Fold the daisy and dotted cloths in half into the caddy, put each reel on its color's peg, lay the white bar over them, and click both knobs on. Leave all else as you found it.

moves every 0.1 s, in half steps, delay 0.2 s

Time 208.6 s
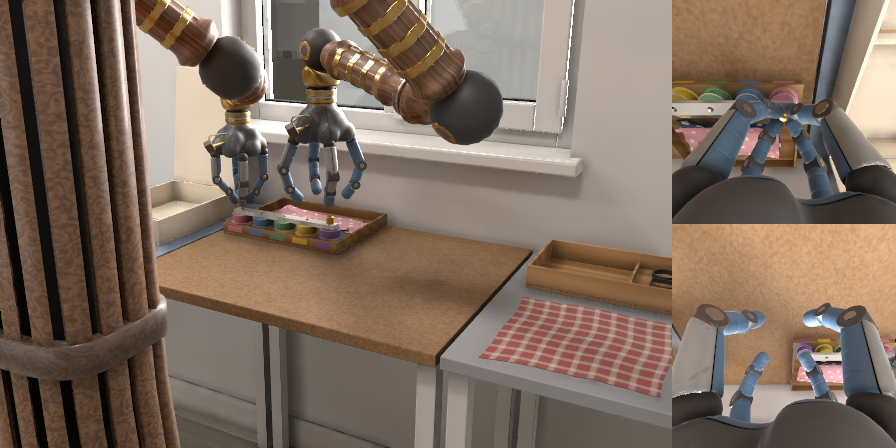C517 R493595603500600500474500597080t500450679i550500679m500550679r451500679e547539515 L443617672500600500403500474011t500515678i515500677m500484678r484500678e453530570

L496504498t500494497i491501495
L496504498t500493496i489501494m499510495r511499494
Lt500492496i488501493m499511494r513499493
L496502498t500491495i487501492m499512493
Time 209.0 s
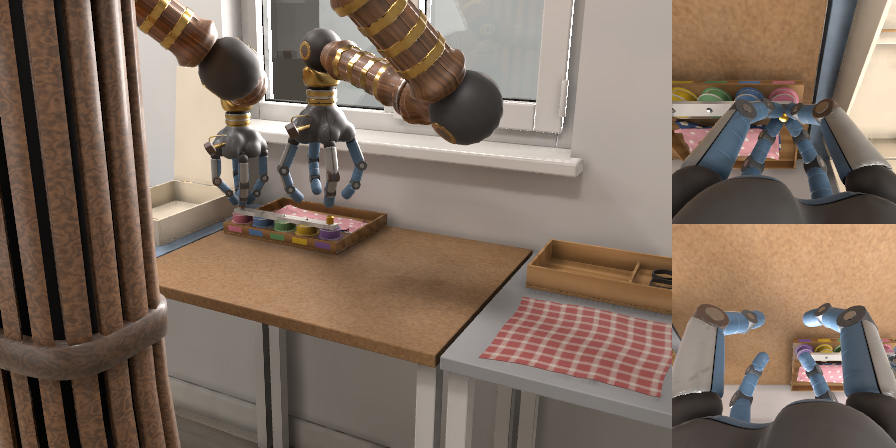C517 R493595603500600500474500597080t500450679i550500679m500550679r451500679e547539515 L443618672500600500403500474012t500515678i515500677m500484678r484500678e453530570

L496502498r514499492
L496504498t500492496
L496504498
L496504498
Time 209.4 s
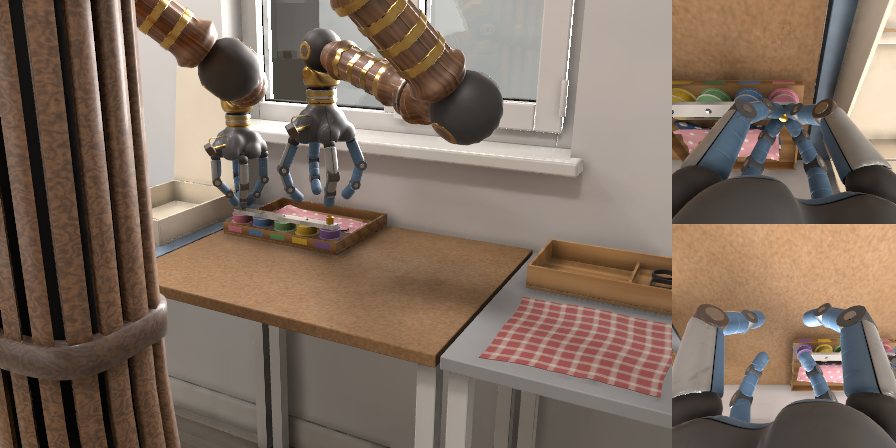C517 R493595603500600500474500597080t500450679i550500679m500550679r451500679e547539515 L443618672500600500403500474011t500515678i514500677m500484678r484500678e452530570

hold
L496504498
hold
L496502498
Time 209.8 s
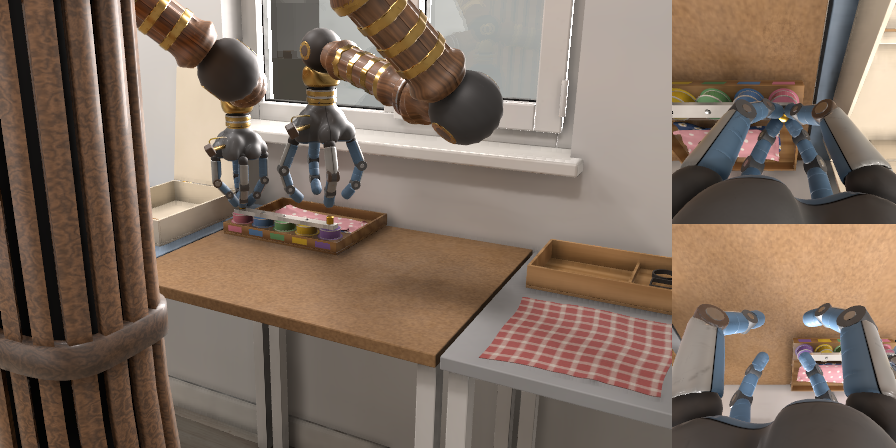C517 R493595603500600500474500597080t500450679i550500679m500550679r451500679e547539515 L443619672500600500403500474011t500514678i514500677m500484678r484500678e452531570

L497500497
hold
L495500498
L494498499
L495500498
L496502498
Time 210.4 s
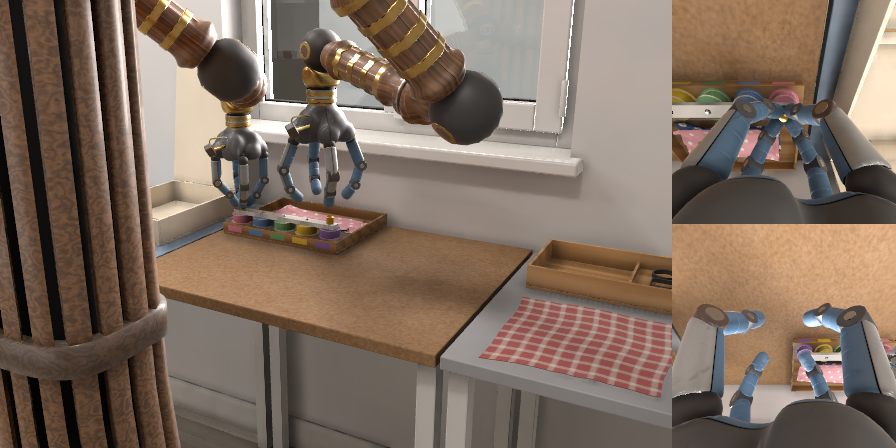C517 R493595603500600500474500597080t500450679i550500679m500550679r451500679e547539515 L443619672500600500403500474011t500514678i514500677m500484678r484500678e452531570

L498504499
hold
L496506498
hold
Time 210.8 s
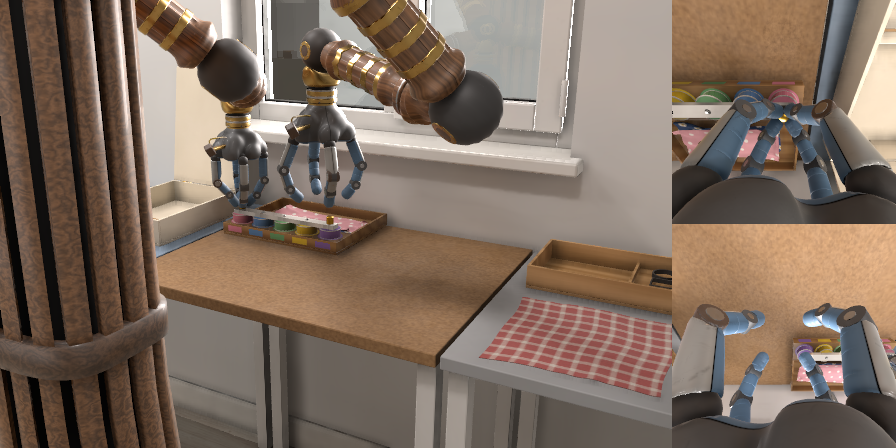C517 R493595603500600500474500597080t500450679i550500679m500550679r451500679e547539515 L443619672500600500403500474011t500514678i514500677m500484678r484500678e452531570

L498506499
L497504501
L496502498
hold
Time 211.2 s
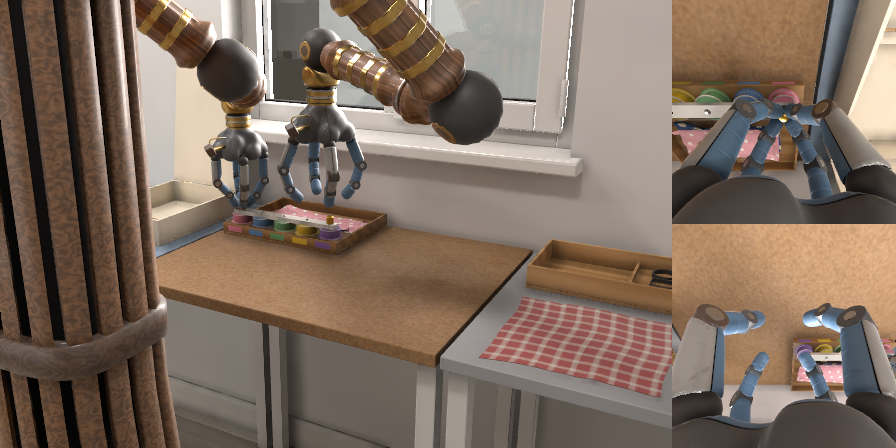C517 R493595603500600500474500597080t500450679i550500679m500550679r451500679e547539515 L443619673500600500403500474011t500514678i514500677m500484678r484500678e452531570

L496504498
hold
L496506498
L498504499
L498502499
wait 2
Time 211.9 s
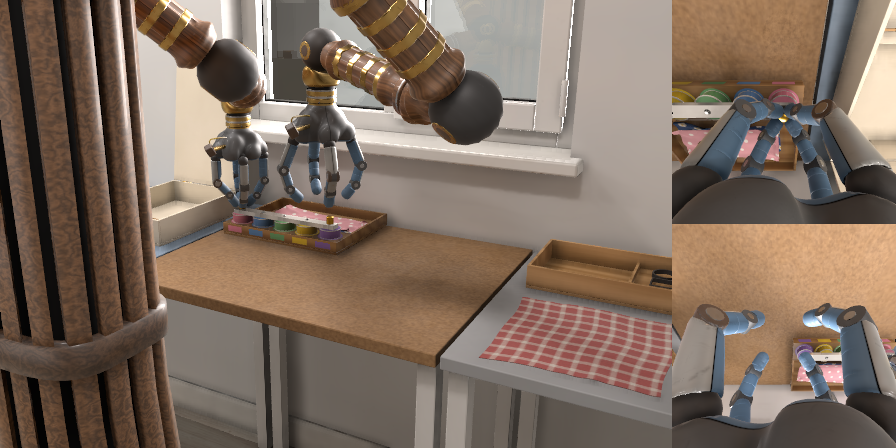C517 R493595603500600500474500597080t500450679i550500679m500550679r451500679e547539515 L443619673500600500403500474011t500514678i514500677m500484678r484500678e452531570

hold
L499504497
hold
hold
L500502496
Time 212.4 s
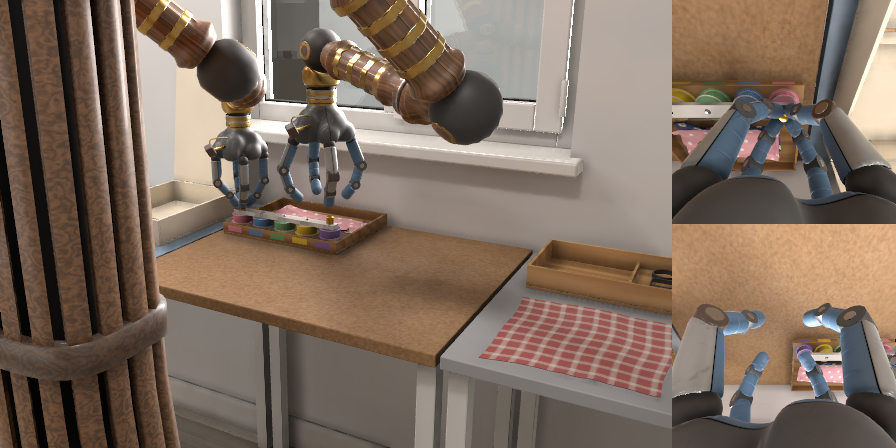C517 R493595603500600500474500597080t500450679i550500679m500550679r451500679e547539515 L443619672500600500403500474011t500514678i514500677m500484678r484500678e452531570

hold
L500500496
L498498495t499492495m500512494r513499493
hold
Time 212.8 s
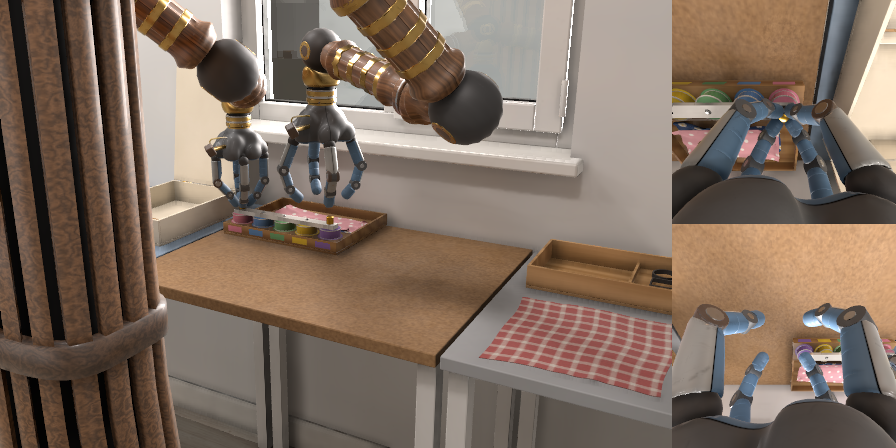C517 R493595603500600500474500597080t500450679i550500679m500550679r451500679e547539515 L443619672500600500403500474011t500514678i514500677m500484678r484500678e452531569

L496498494
L497498497
L498500499
L497502501t499493496i488501493m500511494
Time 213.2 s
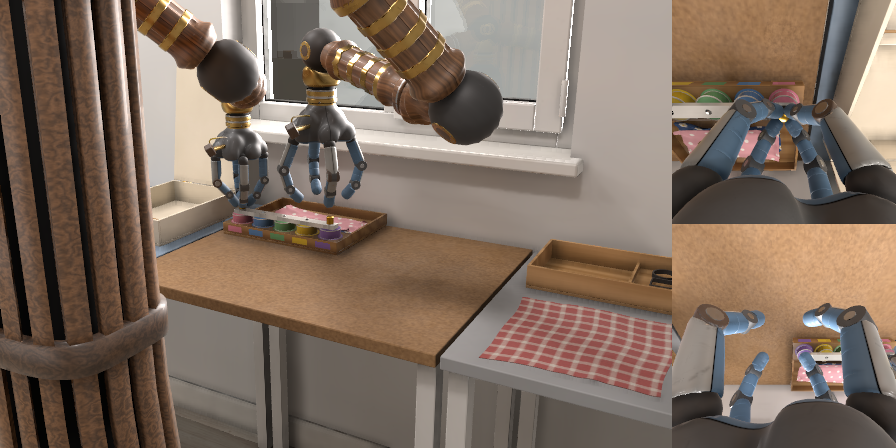C517 R493595603500600500474500597080t500450679i550500679m500550679r451500679e547539515 L443619672500600500403500474011t500514678i514500677m500484678r484500678e452531569

L497506501t499495497i491500495m500508496r510500495
Lt499494497i490500495m500509496
L496506500t499493497i488500494m500510495r512499494
Lt499492496i487500493m500512494r513499493
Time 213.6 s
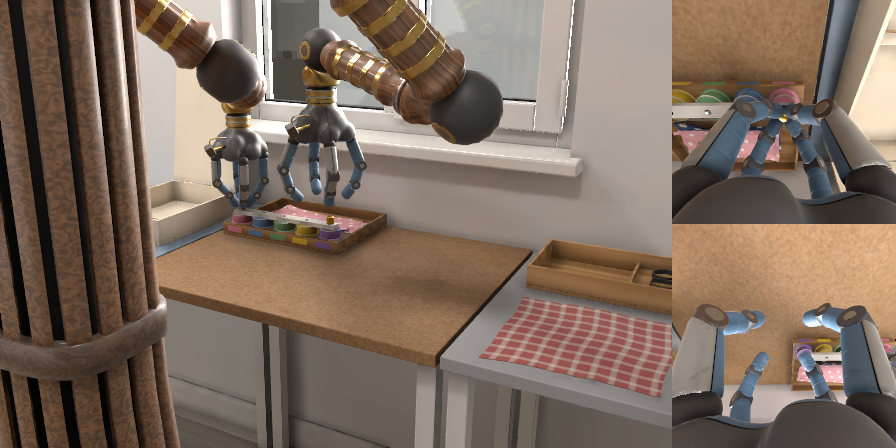C517 R493595603500600500474500597080t500450679i550500679m500550679r451500679e547539515 L443619672500600500403500474011t500515678i515500677m500484678r484500678e452531569

L493502501t499492496i486501492
L492502503t499492496m499512494
Lt499492496r513500493
L495500502t499492495
hold
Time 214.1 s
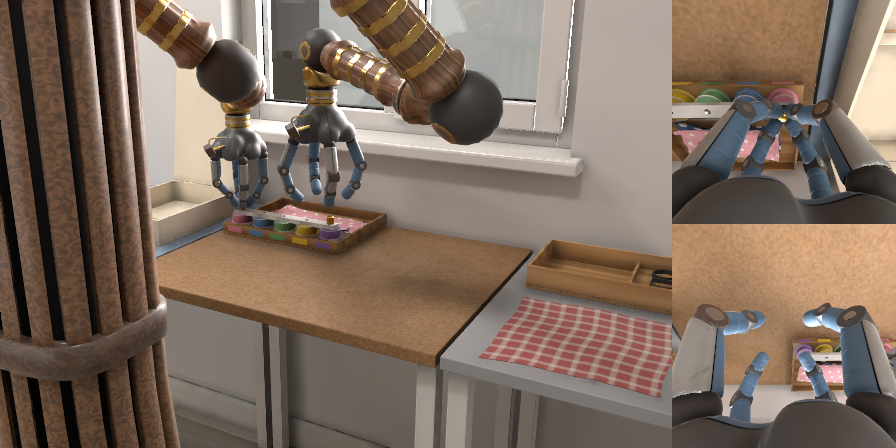C517 R493595603500600500474500597080t500450679i550500679m500550679r451500679e547539515 L443619672500600500403500474011t500514678i515500677m501484678r485499678e452531570

L496502500
L496504498t499493496i486500492m499513493
hold
L496506500
